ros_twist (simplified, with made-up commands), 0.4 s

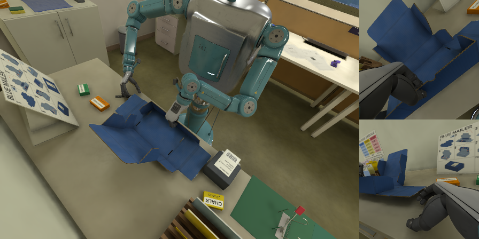R 389 -285 27, 9 81 -59, 100 -7 5, 53, tips 15 13 124, 21 81 125, 4 80 125. L 458 49 105, -28 4 -96, -96 6 28, 0, tips 15 -36 123, 21 -47 124, 3 -48 124. Base. Camera 901 276 728, -58 -27 -77, -56 81 15

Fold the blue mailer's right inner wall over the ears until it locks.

right_twist: {linear: {x: 0.009, y: 0.097, z: 0.000}, angular: {x: 0.00, y: 0.00, z: 0.00}}
right_gripper: {position: 0.053}
right_thumb: {thumb_x: 0.000, thumb_y: 0.000, thumb_z: 0.000}
right_index: {index_x: 0.000, index_y: 0.000, index_z: 0.000}
right_middle: {middle_x: 0.000, middle_y: 0.000, middle_z: 0.000}
left_twist: {linear: {x: 0.000, y: 0.000, z: 0.000}, angular: {x: 0.00, y: 0.00, z: 0.00}}
left_gripper: {position: 0.000}
left_thumb: {thumb_x: 0.000, thumb_y: 0.000, thumb_z: 0.000}
left_index: {index_x: 0.000, index_y: 0.000, index_z: 0.000}
left_middle: {middle_x: 0.000, middle_y: 0.000, middle_z: 0.000}
cmd_vel: {linear: {x: 0.000, y: 0.000}, angular: {z: 0.000}}
